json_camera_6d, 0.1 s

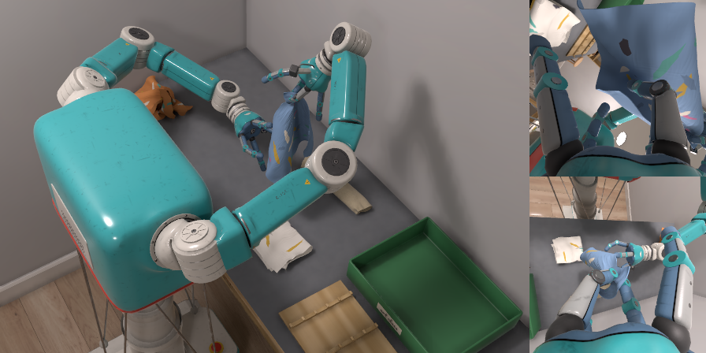R 62 -186 1578, -58 50 64, 19 -68 71, 0, tips 0 -3 124, 76 0 122, 0 5 127, -85 0 118. L 10 -68 1740, 55 71 -44, 83 -41 37, 39, tips 0 27 123, 95 0 110, 0 -26 123, -93 0 111. Base. Camera 1484, 2 -65 -76
{"right": {"position": [0.062, -0.186, 1.578], "rotation": [-0.791, -0.534, -0.299, 0.194, -0.682, 0.705], "gripper": 0.000, "thumb": [0.000, -0.003, 0.124], "index": [0.076, 0.000, 0.122], "middle": [0.000, 0.005, 0.127], "ring": [-0.085, 0.000, 0.118]}, "left": {"position": [0.010, -0.068, 1.740], "rotation": [-0.084, 0.569, 0.818, 0.830, -0.414, 0.373], "gripper": 0.039, "thumb": [0.000, 0.027, 0.123], "index": [0.095, 0.000, 0.110], "middle": [0.000, -0.026, 0.123], "ring": [-0.093, 0.000, 0.111]}, "base": [0.000, 0.000, 0.000]}

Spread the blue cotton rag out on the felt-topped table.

{"right": {"position": [0.062, -0.186, 1.578], "rotation": [-0.791, -0.533, -0.299, 0.193, -0.682, 0.705], "gripper": 0.000, "thumb": [0.000, 0.016, 0.111], "index": [0.076, 0.000, 0.122], "middle": [0.000, -0.029, 0.105], "ring": [-0.085, 0.000, 0.117]}, "left": {"position": [0.012, -0.065, 1.734], "rotation": [-0.084, 0.569, 0.818, 0.830, -0.414, 0.373], "gripper": 0.040, "thumb": [0.000, 0.027, 0.123], "index": [0.096, 0.000, 0.109], "middle": [0.000, -0.027, 0.123], "ring": [-0.096, 0.000, 0.107]}, "base": [0.000, 0.000, 0.000]}
